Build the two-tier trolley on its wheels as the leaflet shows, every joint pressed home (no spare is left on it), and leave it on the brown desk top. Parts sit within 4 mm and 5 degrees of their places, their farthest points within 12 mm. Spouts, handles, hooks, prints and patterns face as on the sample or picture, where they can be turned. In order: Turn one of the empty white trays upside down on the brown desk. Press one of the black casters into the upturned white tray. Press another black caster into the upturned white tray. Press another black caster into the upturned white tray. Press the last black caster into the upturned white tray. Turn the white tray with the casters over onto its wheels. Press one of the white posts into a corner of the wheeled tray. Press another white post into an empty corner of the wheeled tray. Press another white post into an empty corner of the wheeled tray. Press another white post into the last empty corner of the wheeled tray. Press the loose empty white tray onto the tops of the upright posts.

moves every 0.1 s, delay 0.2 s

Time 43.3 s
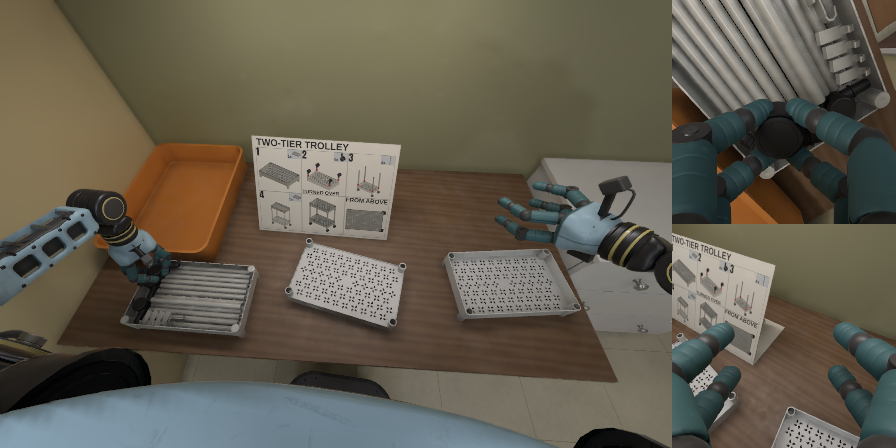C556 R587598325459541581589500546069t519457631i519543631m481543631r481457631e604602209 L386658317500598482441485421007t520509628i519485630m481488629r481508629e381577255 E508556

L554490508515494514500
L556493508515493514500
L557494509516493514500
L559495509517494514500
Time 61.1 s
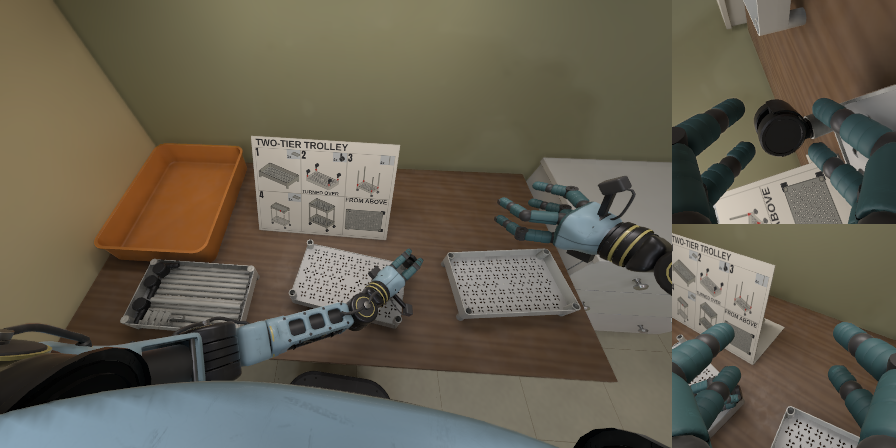C556 R586598325459541581589500546069t519457631i519543631m481543631r481457631e603602209 L549668329565531569463593493049t519529630i519463631m481468631r481530630e451617263 E508556

hold
Lt499502500i500501500
L498501499i500501500
L498501498t500501500
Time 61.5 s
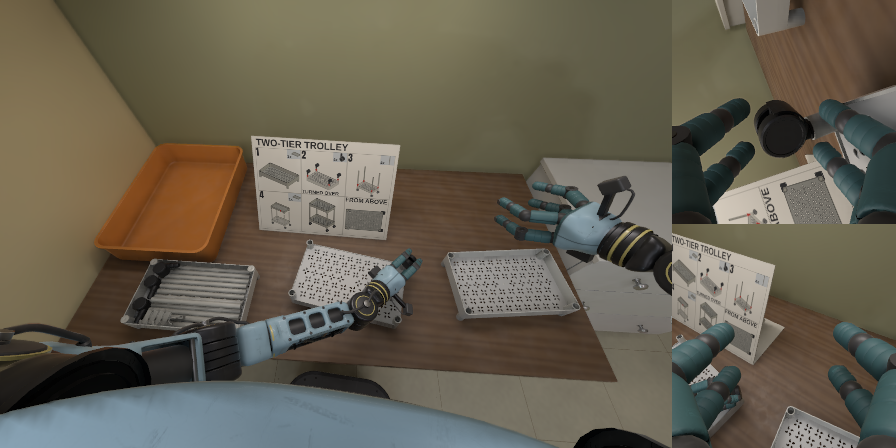C556 R586598325459541581589500545069t519457631i519543631m481543631r481457631e603602209 L550668329565532569463592492048t518532631i519468631m481469631r481531631e451617263 E508556

hold
Lt501501500
L498500499
Lt500501500
hold
Lt500500499
L494498495
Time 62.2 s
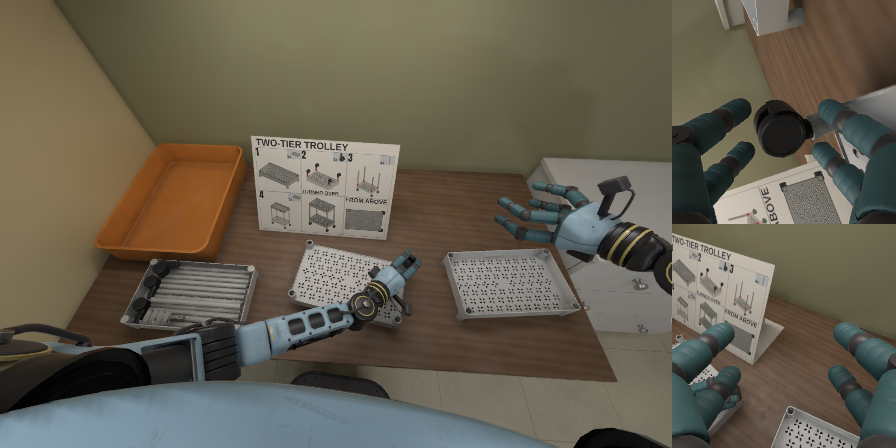C556 R586598325459541581589500545069t519457631i519543631m481543631r481457631e603602209 L549668328565532569463592492046t518532632i519469631m481469631r481531631e450617263 E508556

L488494487
L482484481
L479471479
L478466485501497502500t500499501
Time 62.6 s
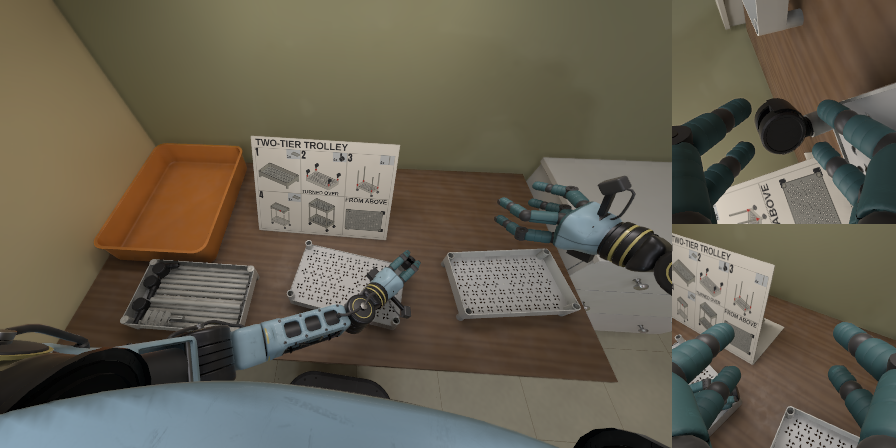C556 R586598325458541581589500546069t519457631i519543631m481543631r481457631e603602209 L547667326565532569463592492046t518531631i519469631m481469631r481531631e448617262 E508556

L476471495501492507500
L475481505502488512500t500495500i500505500m500505500r500495500
L475491511502485515500t500495500
L475497514502483517500t500499500i500501500m500501500r500499500
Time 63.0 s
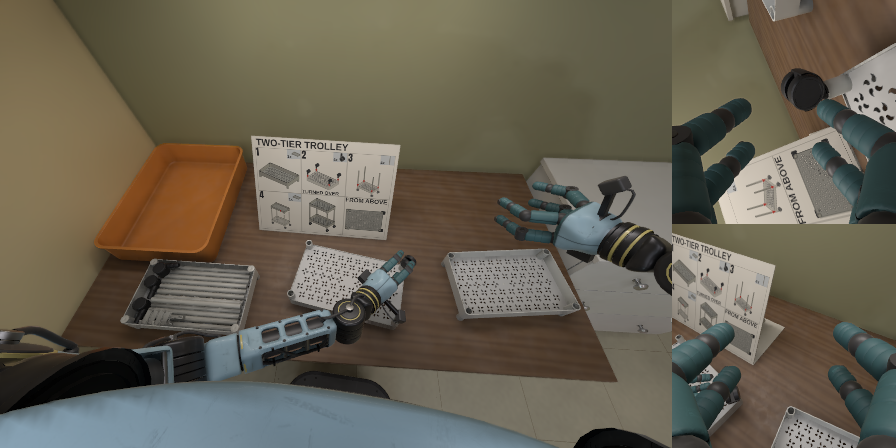C556 R587598325459541581589500546069t519457631i519543631m481543631r481457631e603602209 L540657322560534572459591491045t518531631i519469631m481469631r481530631e438618258 E508556

L475499515502483517500t500494499i500509498m500509499r500490498
L475499515502482517500t500499500i500501500m500501500r500499500
L475500515502482517500t500494499i500509498m500508499r500491498e516500502
L475500515502482517500t500501500i500498500m500498500r500502500
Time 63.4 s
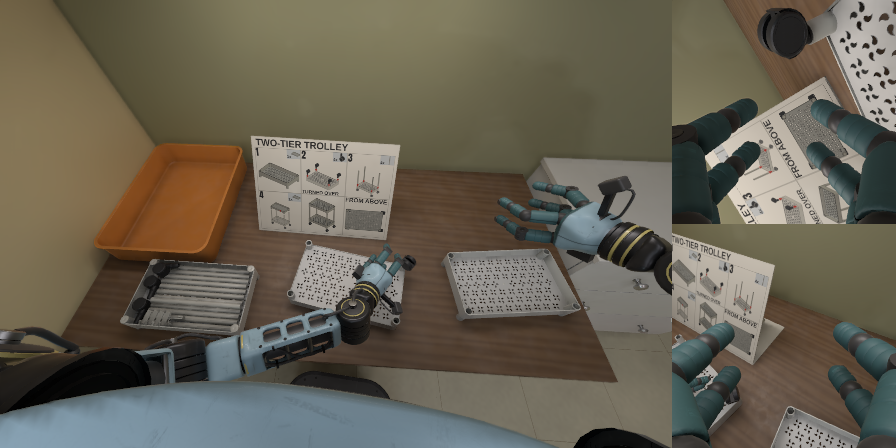C556 R586598325459541581589500546069t519457631i519543631m481543631r481457631e603602209 L531656327539542582445582484033t518525631i519476631m481476631r481524631e439619257 E508556

L475500516502482517500
L475500516502482516500i500496501m500497501r500504501
L475500516502482516500
L474500516501483517500
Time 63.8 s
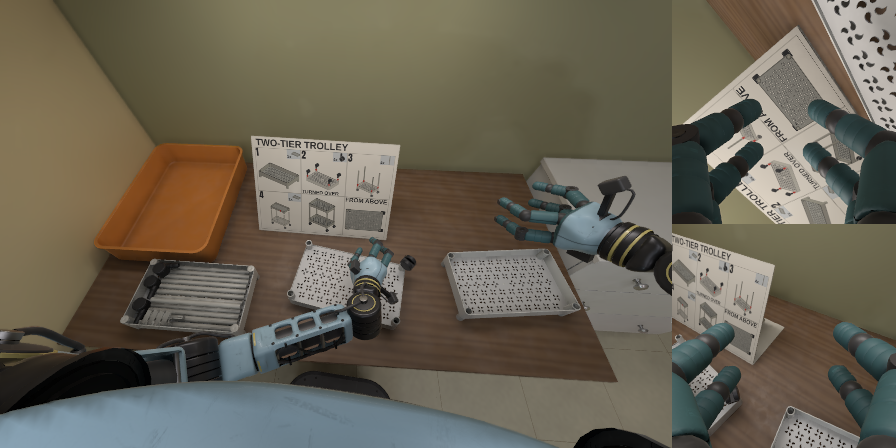C556 R586598325459541581589500545069t519457631i519543631m481543631r481457631e603602209 L523657333513545588434571474033t518525631i519476630m481476630r481524630e444619257 E508556

L474500516501483517500
L471500516500483517500
L468500515499484518500
L463500514496485518500
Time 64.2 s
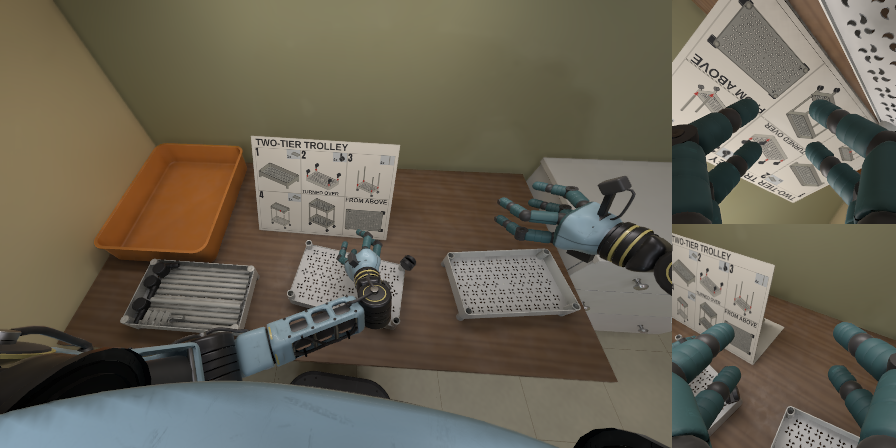C556 R586598325459541581589500545069t519457631i519543631m481543631r481457631e603602209 L514657338487544589428558461035t518525631i519474631m481475631r481525631e451618259 E508556

L458499513494487518500
L452499512491488517500
L447499510488490516500
L443498508484491514500
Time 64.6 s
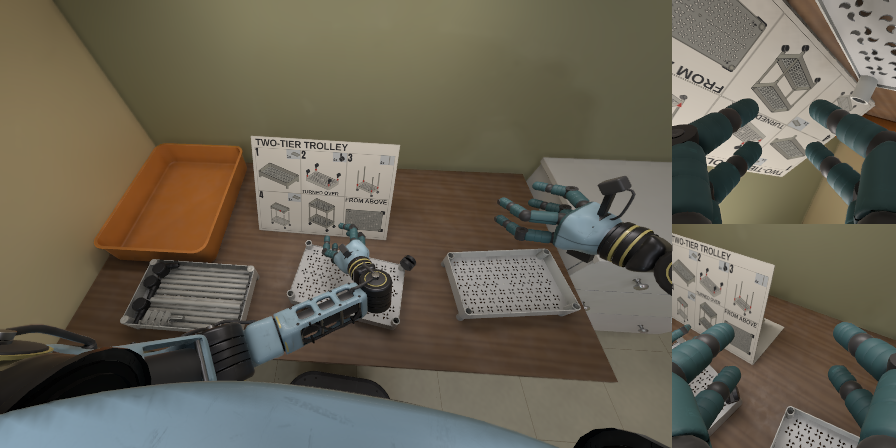C556 R586598325459541581589500545069t519457631i519543631m481543631r481457631e603602209 L501657343464543583426540447035t518525631i519474631m481475631r481525631e455616262 E508556

L441498506481493512500
L441497503479496510500e470501504
L442497501478498508500e467500503
L443497499478500506500e466499502
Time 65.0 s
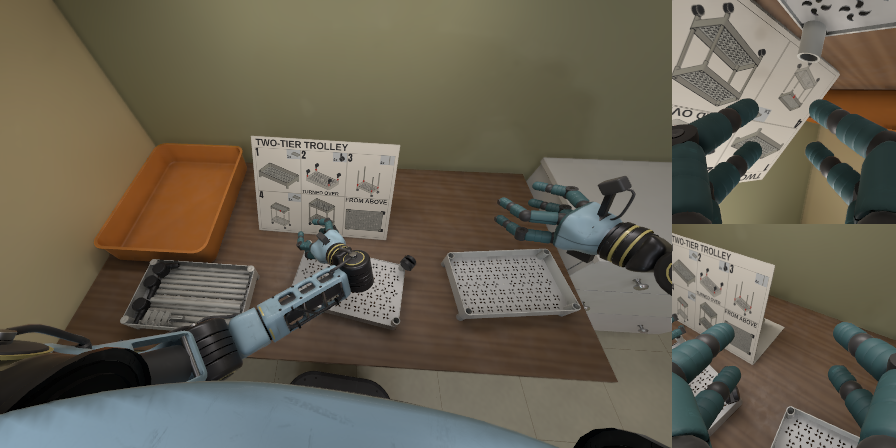C556 R586598325459541581589500546069t519457631i519543631m481543631r481457631e603602209 L482657346449550570426517435035t518525631i519474631m481475631r481525631e449617263 E508556

L444497498478501505500
L445497497478502504500
L445496497477503504500
L446496496477505503500
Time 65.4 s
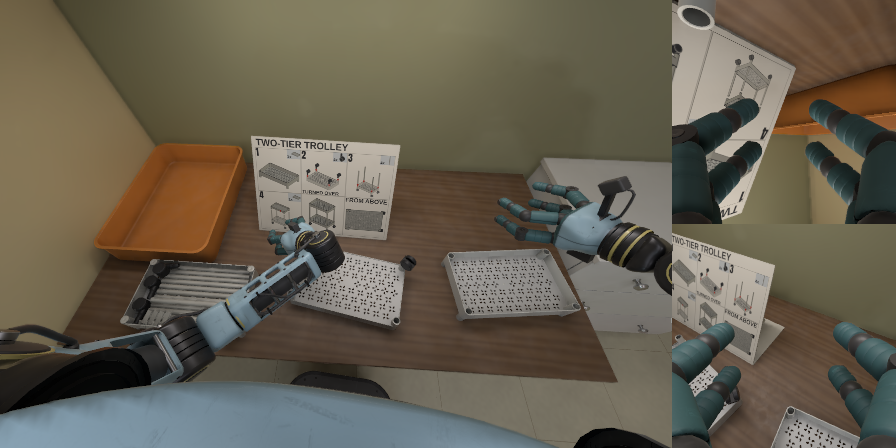C556 R587598325458541581589500546069t519457631i519543631m481543631r481457631e603602209 L463656345445563556426495433035t518525631i519474631m481475631r481525631e438617263 E508556

L446496495478506503500
L447496494479508503500
L448495493479510502500
L450495493480512501500
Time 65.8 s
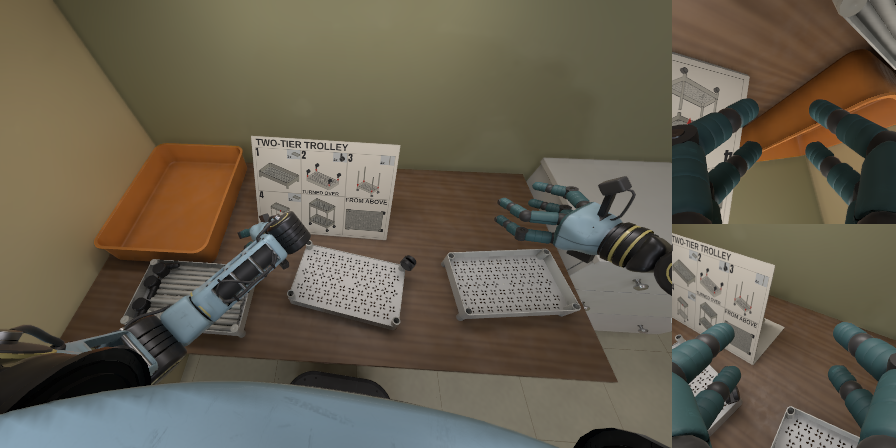C556 R587598325458541581589500546069t519457631i519543631m481543631r481457631e603602209 L445655343446573541422475442035t518525631i519474631m481475631r481525631e426615263 E508556

L452495492481513500500
L454495492483515499500
L457494491484516498500
L460494491485517496500
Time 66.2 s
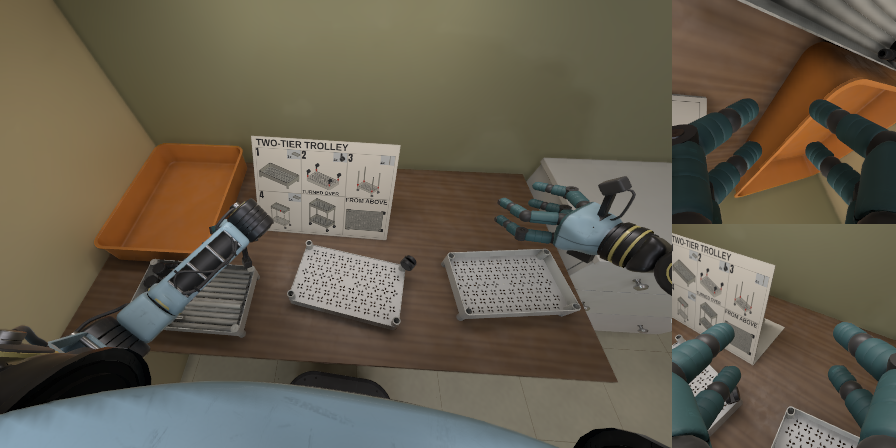C556 R587598325458541581589500546069t519457631i519543631m481543631r481457631e603602209 L431654341450580532417464458035t518525631i519474631m481475631r481525631e414611261 E508556

L462494490486518496500
L465494490487519495500
L467494490488520495500
L469493490489520494500
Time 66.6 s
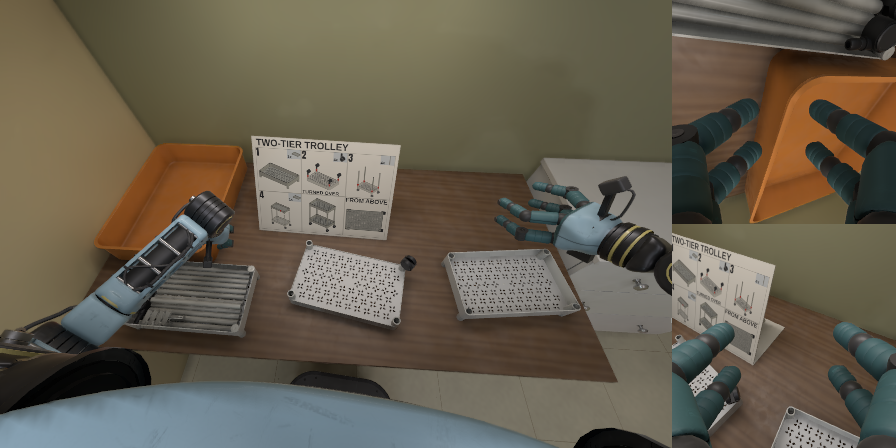C556 R587598325459541581589500546069t519457631i519543631m481543631r481457631e603602209 L416653338460588525409462485035t518525631i519474631m481475631r481525631e402604258 E508556

L470493490490520494500
L470493490490520494500
L470494490490520494500
L470494490490520494500
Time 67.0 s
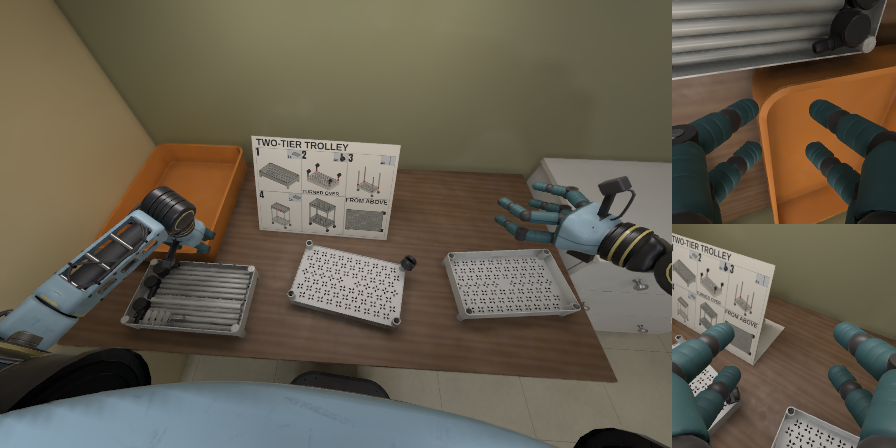C556 R587598325459541581589500546069t519457631i519543631m481543631r481457631e603602209 L406651335471593522406468512035t518525631i519474631m481475631r481525631e391595254 E508556

L470494490490520494500
L471493491490520494500
L471493491490520494500
L471494490489520494500
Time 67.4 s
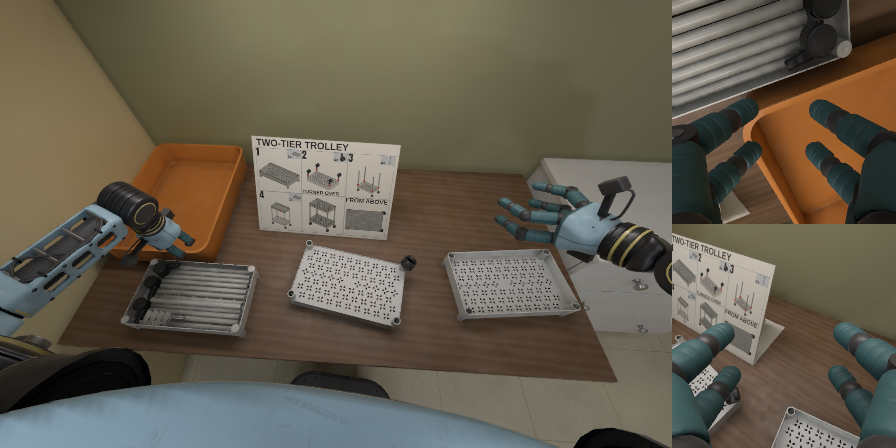C556 R587598325459541581589500546069t519457631i519543631m481543631r481457631e603602209 L397650332481597517409477534035t518525631i519474631m481475631r481525631e384585250 E508556

L470494490489520495500
L471499491490520495500
L473507491491519495500
L479517493493515495500
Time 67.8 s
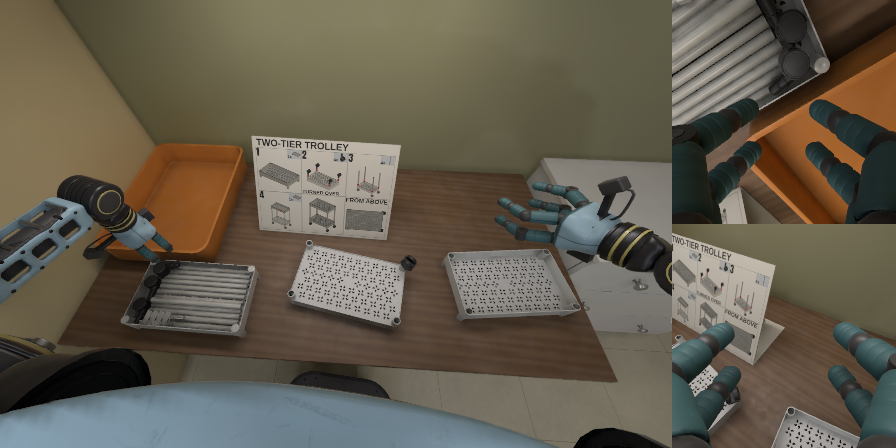C556 R587598325459541581589500546069t519457631i519543631m481543631r481457631e604602209 L386648328492599507420490559035t518525631i519474631m481475631r481525631e381578250 E508556

L487525495495510497500
L495523497
L499515498
hold
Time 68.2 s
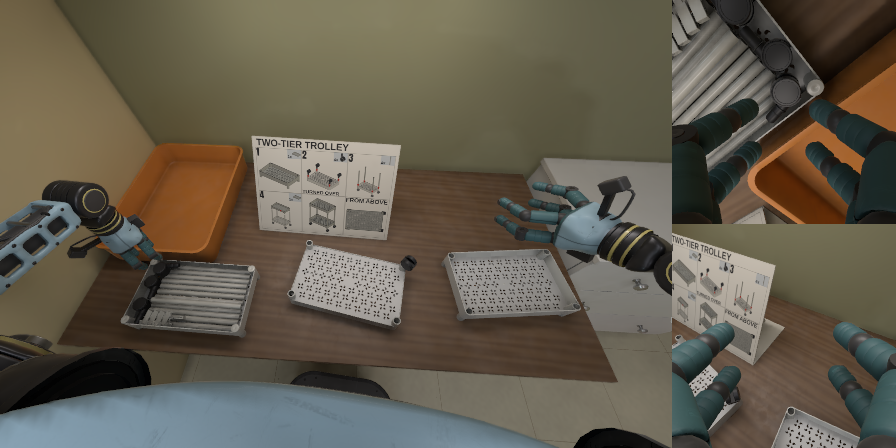C556 R587598325459541581589500545069t519457631i519543631m481543631r481457631e604602209 L380653326499600500430499572035t518525631i519474631m481475631r481525631e381577252 E508556

hold
hold
hold
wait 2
L501499498
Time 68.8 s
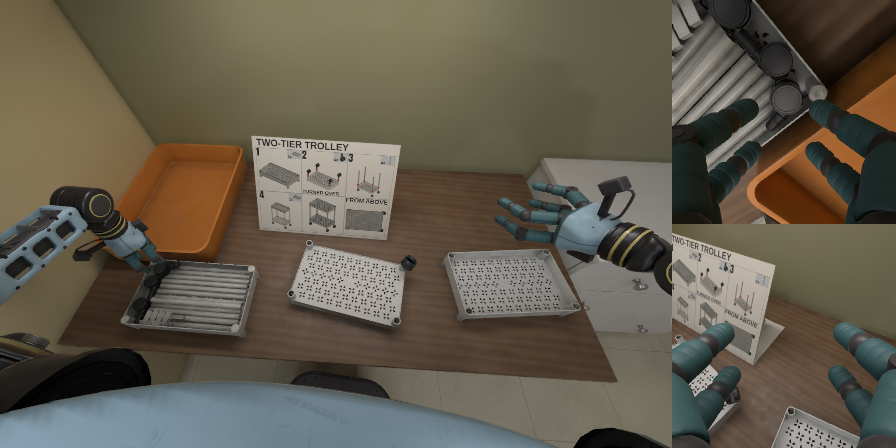C556 R587598325459541581589500545069t519457631i519543631m481543631r481457631e604602209 L380656326498600499431499572035t518525631i519474631m481475631r481525631e382579253 E508556

hold
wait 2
L500500499500496500500
L500502499501491500500
L501503499501485500500
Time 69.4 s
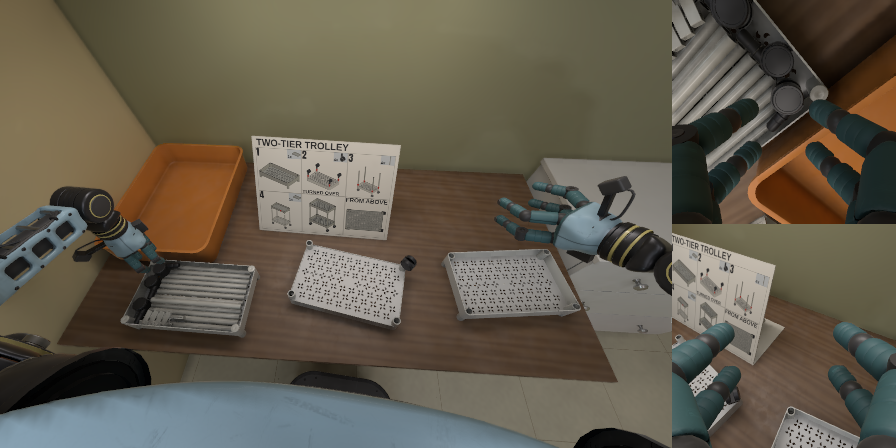C556 R587598325459541581589500545069t519457631i519543631m481543631r481457631e604602209 L380656326498600499431499572035t518525631i519474631m481475631r481525631e382579253 E508556

L501504499501481500500
L500505499500478500500
L500505499500477500500
L500506499500476499500
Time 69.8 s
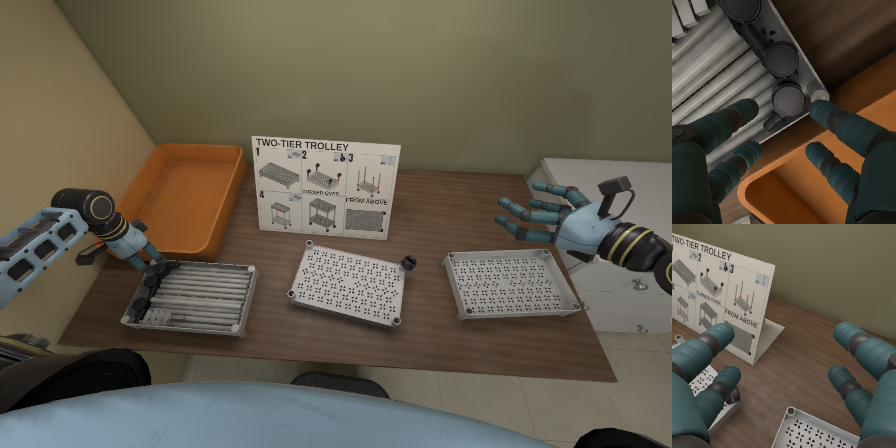C556 R587598325459541581589500545069t519457631i519543631m481543631r481457631e604602209 L380657326498600500423499564035t518525631i519474631m481475631r481525631e382580252 E508556

L501506499501476500500
L501505499501476500500
L501505499501476500500
L500505499501476500500
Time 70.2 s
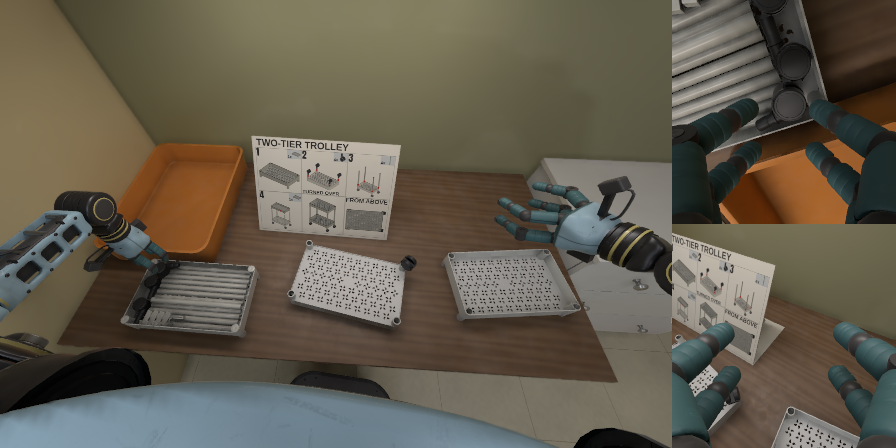C556 R587598325459541581589500545069t519457631i519543631m481543631r481457631e604602209 L380659326499600499408499538035t518525631i519474631m481475631r481525631e384583253 E508556

L500505499501477500500
L500506499501477499500
L500505499500477499500
L500505499500476499500
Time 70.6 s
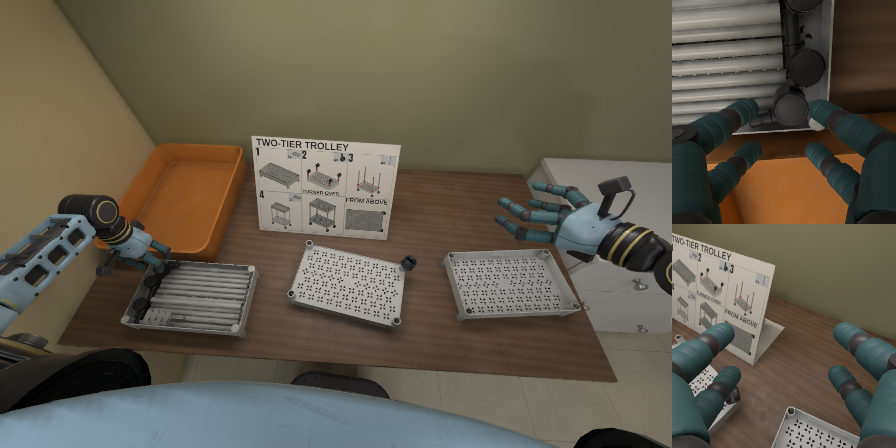C556 R587598325459541581589500545069t519457631i519543631m481543631r481457631e604602209 L380661326499600500401499511035t518525631i519474631m481475631r481525631e385586252 E508556

L501505499500476500500
L501506499501476500500
L501506499501477500500
L500506499501481500500
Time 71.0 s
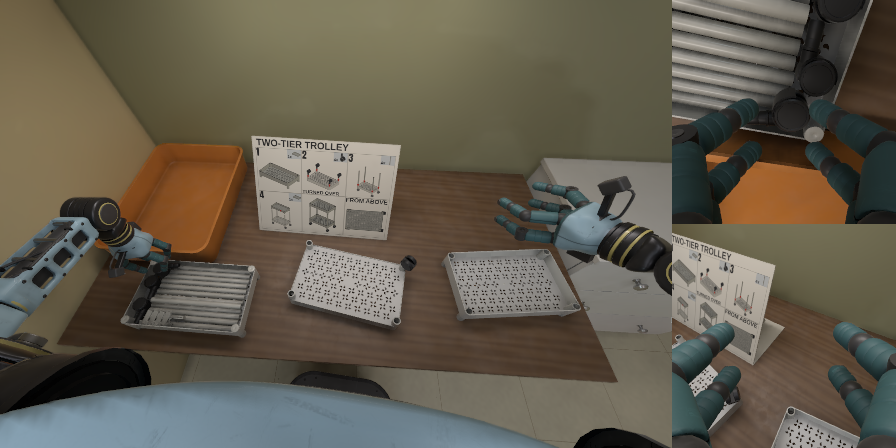C556 R587598325459541581589500545069t519457631i519543631m481543631r481457631e604602209 L380663326500600500401500484035t518525631i519474631m481475631r481525631e386588252 E508556

L500506500500485500500
L500510500500490500500
L500513499
L500511499
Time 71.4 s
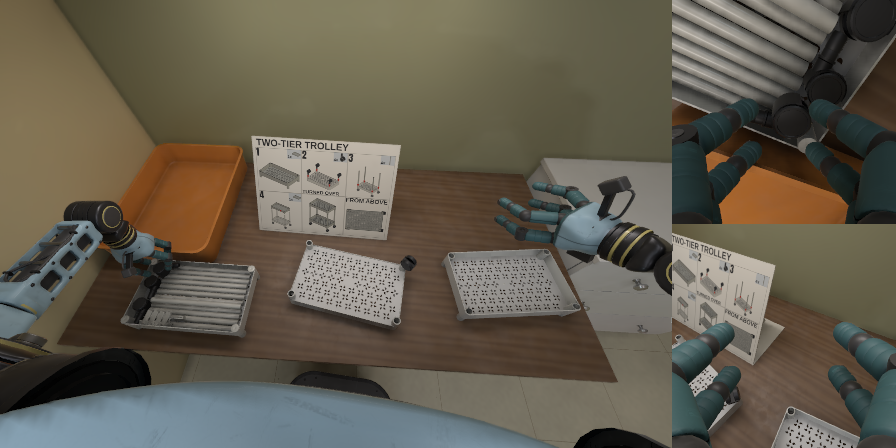C556 R587598325459541581589500545069t519457631i519543631m481543631r481457631e604602209 L380665326500600501408500461035t518525631i519474631m481475631r481525631e388590252 E508556

L502506498
L506502496
L511500492
L514499491
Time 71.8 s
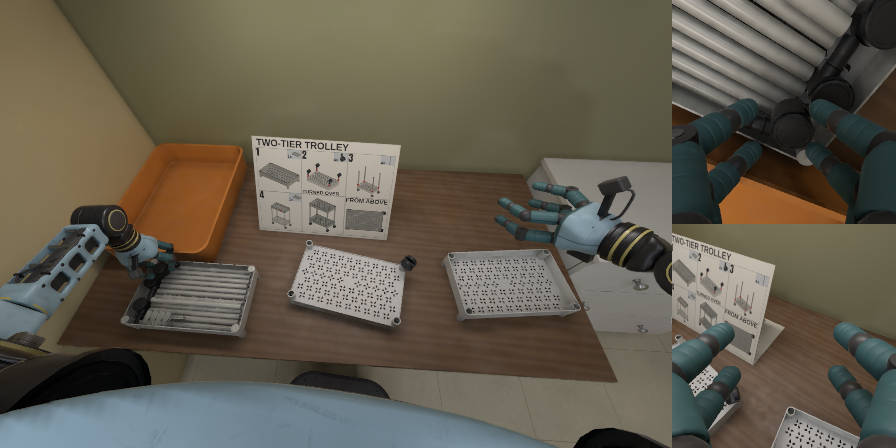C556 R587598325459541581589500545069t519457631i519543631m481543631r481457631e604602209 L380669326500600500410500457035t518525631i519474631m481475631r481525631e389592253 E508556

L515499490
hold
L506498496
L501491498
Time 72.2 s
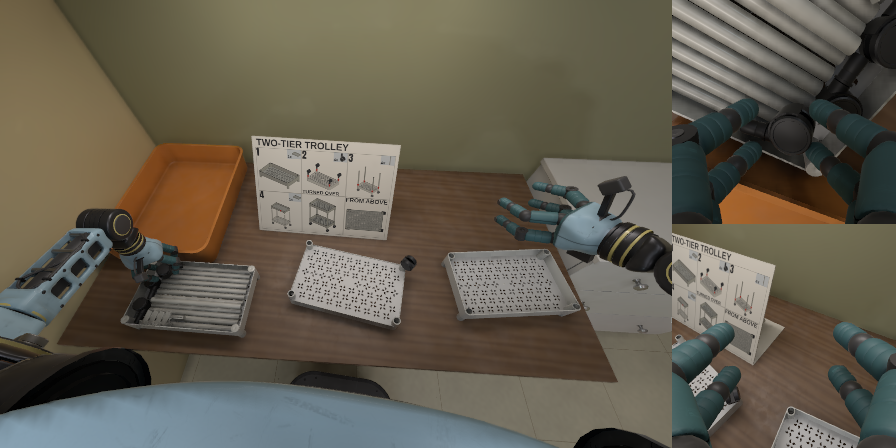C556 R587598325459541581589500546069t519457631i519543631m481543631r481457631e604602209 L383669324500600501410500457035t518525631i519474631m481475631r481525631e389592250 E508556

L499482499
L496476499e494493496
L495476498
L496483498
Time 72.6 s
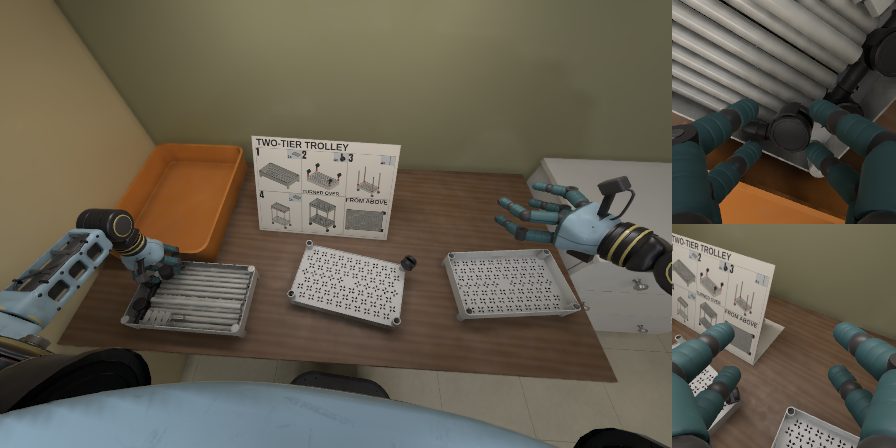C556 R587598325459541581589500545069t519457631i519543631m481543631r481457631e604602209 L385667323500600501410500457035t518525631i519474631m481475631r481525631e388591249 E508556

L498490499
hold
hold
hold
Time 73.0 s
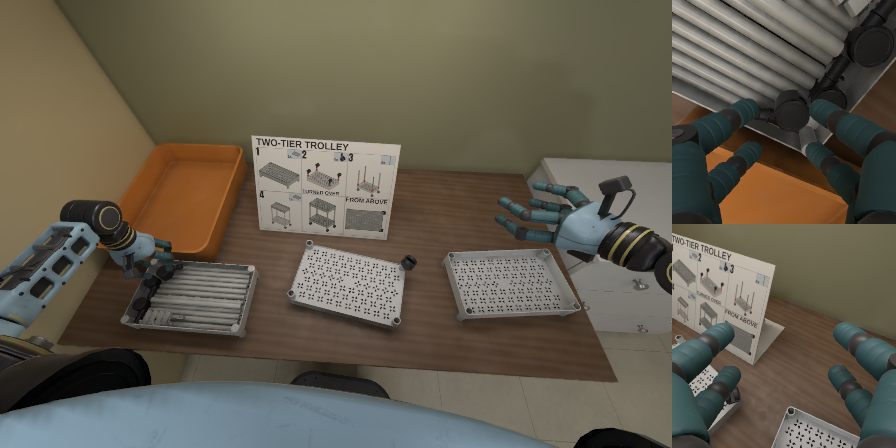C556 R587598325459541581589500546069t519457631i519543631m481543631r481457631e604602209 L384660323500600501410500457035t518525631i519474631m481475631r481525631e387589248 E508556

L497507500499499500500
L493514501499498500500
L493519501499497500500
L495520500
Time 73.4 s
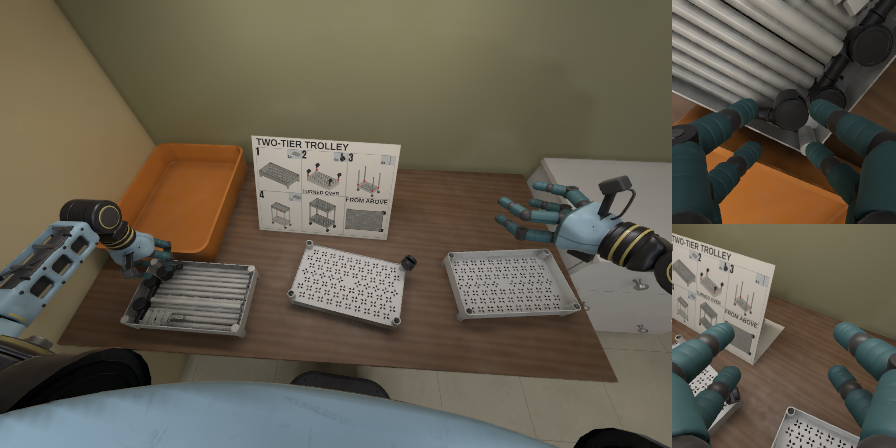C556 R587598325459541581589500545069t519457631i519543631m481543631r481457631e604602209 L383661323500600500410500457035t518525631i519474631m481475631r481525631e387589248 E508556

L498519500
L499518499
L500512499
hold
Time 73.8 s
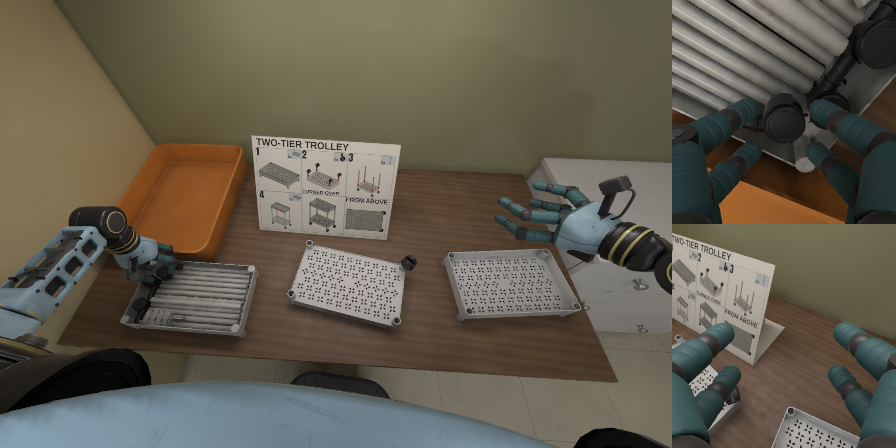C556 R587598325459542581589500545069t519457631i519543631m481543631r481457631e604602209 L382668323500600499411500454035t518525631i519474631m481475631r481525631e389592250 E508556

hold
Lt500496500i500505500m500505500r500495500
hold
Lt500496500i500505500m500506500r500495500
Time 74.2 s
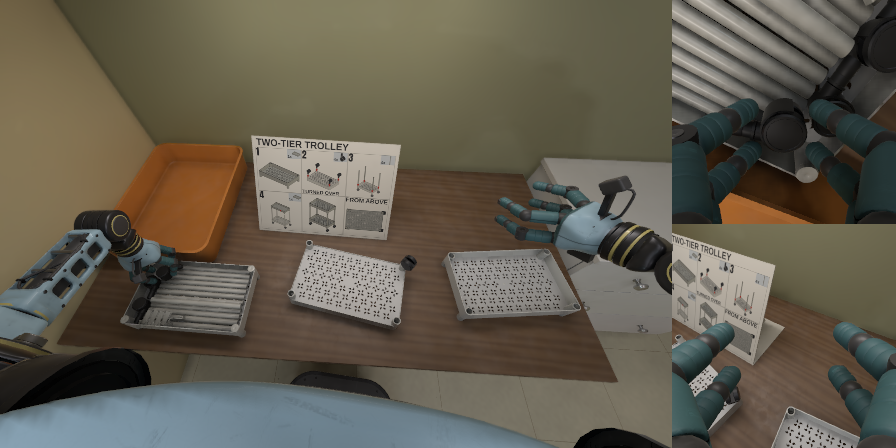C556 R587598325459541581589500545069t519457631i519543631m481543631r481457631e604602209 L382671323500600499411500455034t518525631i519474631m481475631r481525631e390593251 E508556

Lt500496500i500505500m500506500r500495500
Lt500496500i500505500m500505500r500495500
Lt500496500i500505500m500505500r500495500
Lt500496500i500505500m500505500r500495500
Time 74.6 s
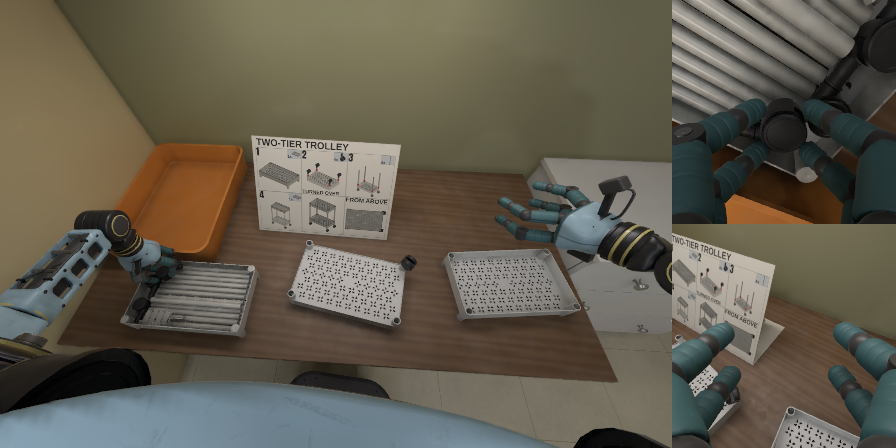C556 R587598325459541581589500545069t519457631i519543631m481543631r481457631e604602209 L382671323500600499411500455023t518520631i519481631m481482631r481519631e390593251 E508556

Lt500496500i500505500m500506500r500495500
Lt501500500i500502499m500502499r500498499
Lt500489495i500519491m500519491r500481491
Lt500478488i500534479m500534478r500466479
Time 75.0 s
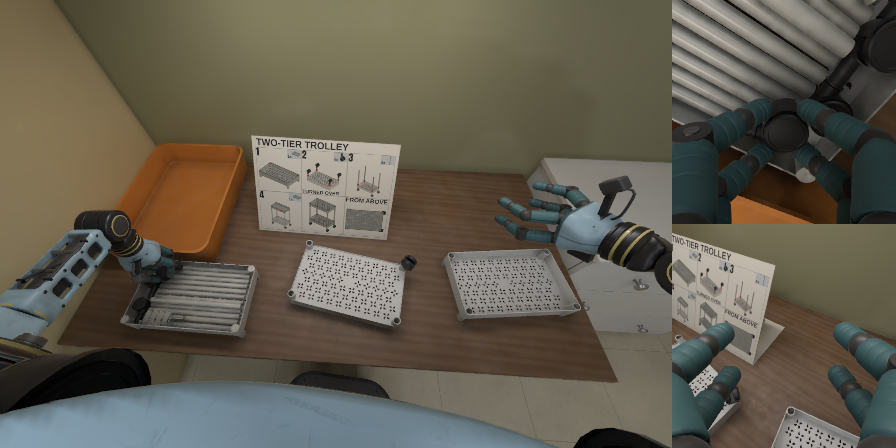C556 R587598325459541581589500545069t519457631i519543631m481543631r481457631e604602209 L382671323500600499411500455016t518517631i519484631m481485632r481515632e390593251 E508556

Lt499471483i500542469m500540469r500459469
Lm500535473r500465474
L500494499m500532476r500469477
L500488499t498474485
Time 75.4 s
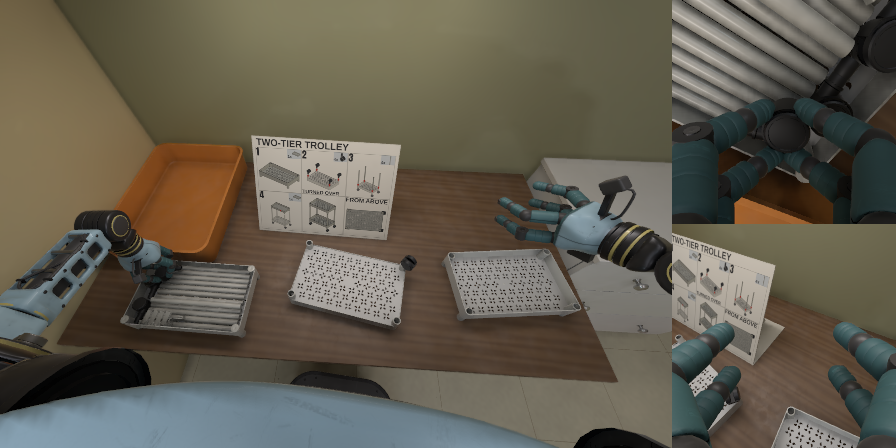C556 R587598325459541581589500545069t519457631i519543631m481543631r481457631e604602209 L382671323500600499411500455011t520514629i519486630m481493628r481506628e390593251 E508556

L500480499i500541469
L500474499
L501471499
L501472499
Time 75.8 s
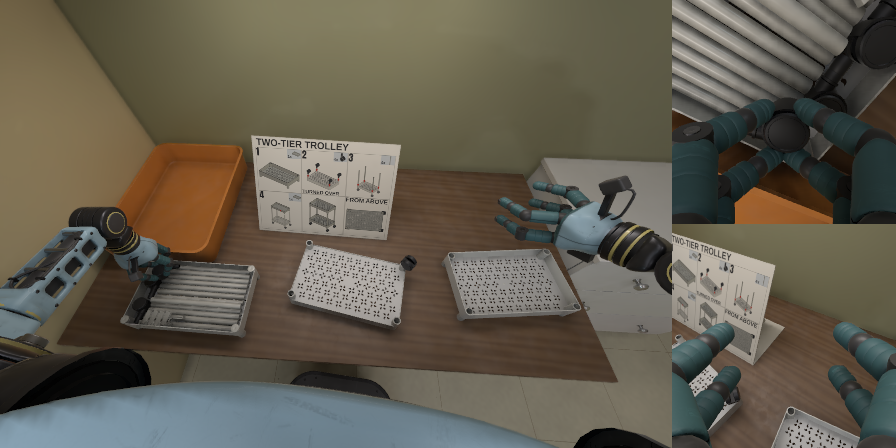C556 R587598325459541581589500546069t519457631i519543631m481543631r481457631e604602209 L381666323500600499411500455011t520514629i519486630m481493628r481506628e389592250 E508556

L500481499
L500490499
hold
hold
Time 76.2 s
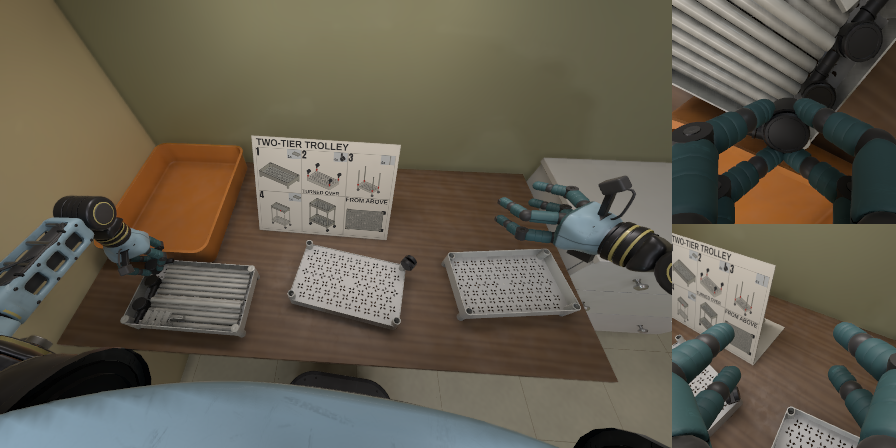C556 R587598325459541581589500545069t519457631i519543631m481543631r481457631e604602209 L382659323500600499411500455011t520514629i519486630m481493628r481506628e386588249 E508556

Li501541468m501532476r501470478
hold
L501498499
L502488499501501501500
L506478500502502501500
L518474503504507504500t498473484i501541468m501531477r501470479
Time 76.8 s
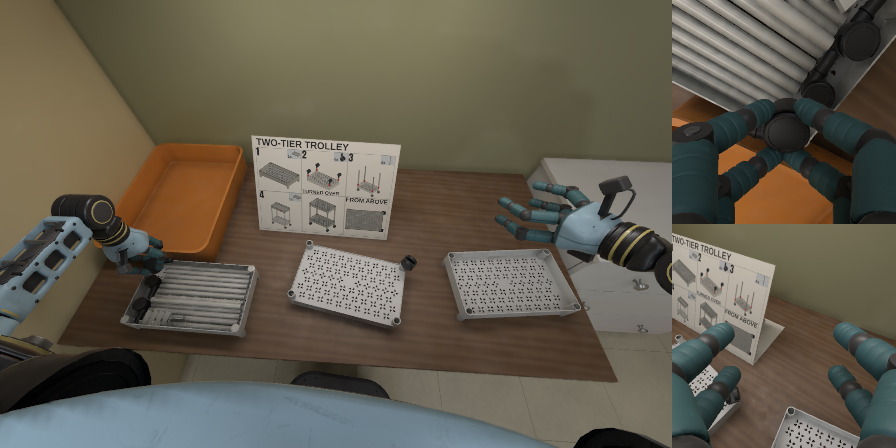C556 R587598325459541581589500546069t519457631i519543631m481543631r481457631e604602209 L382658323500600499411500455011t520514629i519486630m481493628r481506628e386588249 E508556

L533479506506512507500
L543486508508516509500
L549491508510518510500
L550494508510519510500i501542467m501531477r501470479
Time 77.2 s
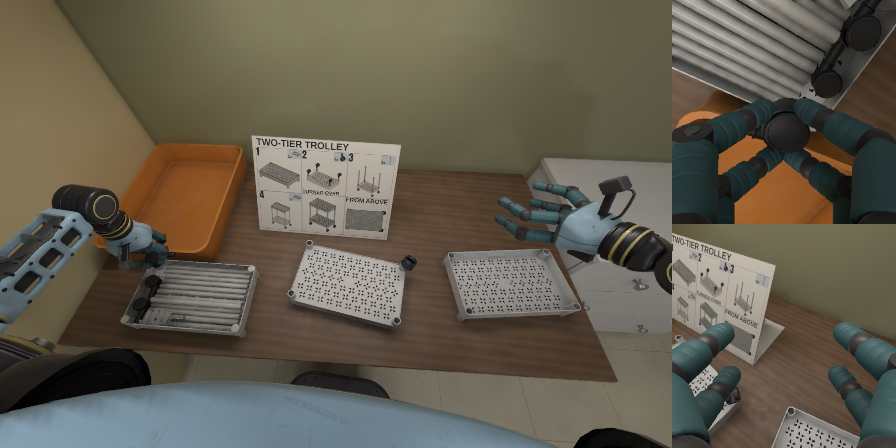C556 R587598325459541581589500545069t519457631i519543631m481543631r481457631e604602209 L388651325494600504407497463011t520514629i519486630m481493628r481506628e384586247 E508556

L550495508510519510500
L549495508510519510500i501542467m501531477r501470479
L549495509511518510500i501542466m501531477r501470479
L549496509511518510500i501542466m501531477r501470479e511515510
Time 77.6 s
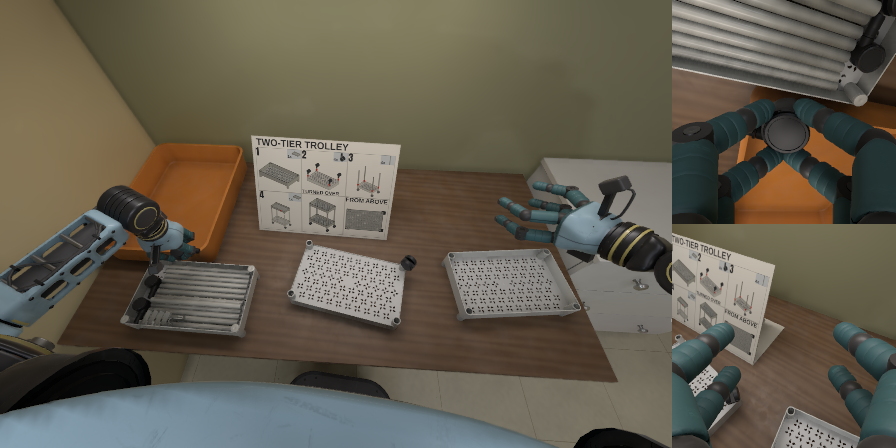C556 R587598325459541581589500545069t519457631i519543631m481543631r481457631e604602209 L404649328484597518402487482011t520514629i519486630m481493628r481506628e384586248 E508556

L548497508510518511500i501542466m501531477r501470479e514518510
L546498508510519511500i501542467m501531478r502471480e516519511
L545499507510519511500i501542466m502531478r502471479
L544500507510519511500i501542466m502531478r502471480
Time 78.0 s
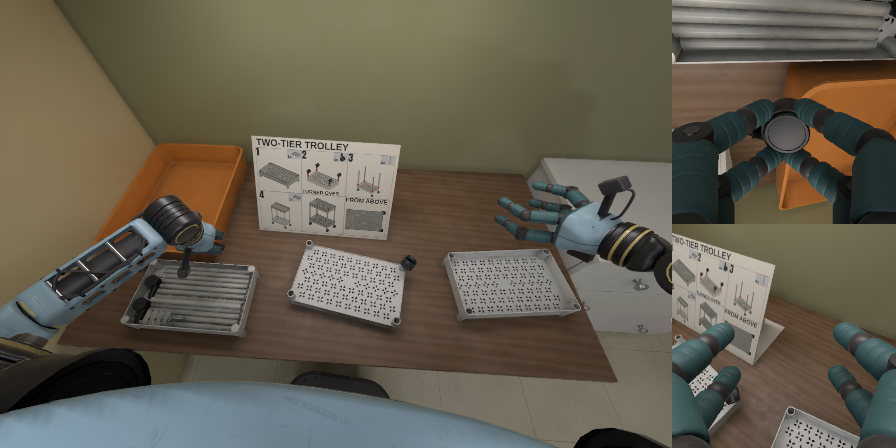C556 R587598325459541581589500545069t519457631i519543631m481543631r481457631e604602209 L420648332477592533403476501011t520514629i519486630m481493628r481507628e387590251 E508556

L543501507510518512500i501542466m502531478r502471480
L541502507510518513500i501542466m502531478r502471480
L541502506510517513500i501542466m502531478r502471480
L540503506510517513500i502542466m502531478r502471480
